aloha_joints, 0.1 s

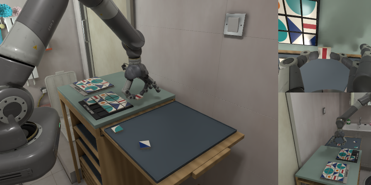R joints -36 33 3 99 -17 53 3, 513 352 904, 5 1 -100, 92 40 5, 32, tips 0 -29 158, 30 113 165, 0 26 160, -30 113 166. Torso joints 725. Base. Camera 285 -550 1341, 23 88 -41, 96 -27 -3
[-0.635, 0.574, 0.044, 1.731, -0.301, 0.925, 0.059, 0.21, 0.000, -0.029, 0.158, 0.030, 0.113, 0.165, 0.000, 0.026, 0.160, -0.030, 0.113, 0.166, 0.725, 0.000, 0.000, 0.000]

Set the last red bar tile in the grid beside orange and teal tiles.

[-0.708, 0.509, 0.048, 1.842, -0.289, 0.876, 0.172, 0.11, 0.000, -0.027, 0.157, 0.030, 0.113, 0.166, 0.000, 0.023, 0.159, -0.030, 0.113, 0.166, 0.725, 0.000, 0.000, 0.000]
